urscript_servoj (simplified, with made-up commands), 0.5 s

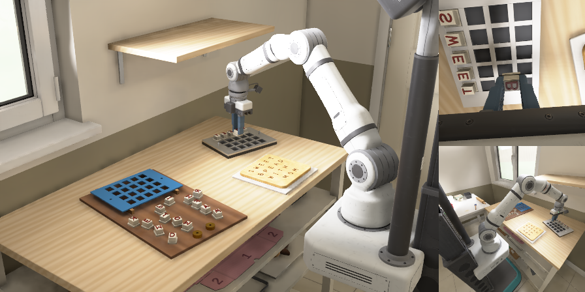R joints 21 41 80 0 60 88, 644 -224 77, -1 1 -100, -94 34 1, 22. Torso joints 405. Base. Camera -370 1370 834, 52 -76 -40, -82 -57 0
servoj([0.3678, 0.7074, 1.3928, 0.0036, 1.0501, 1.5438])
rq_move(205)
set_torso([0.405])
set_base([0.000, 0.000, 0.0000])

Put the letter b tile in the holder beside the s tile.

servoj([0.4995, 0.8683, 1.1352, -0.0025, 1.1393, 1.4237])
rq_move(255)
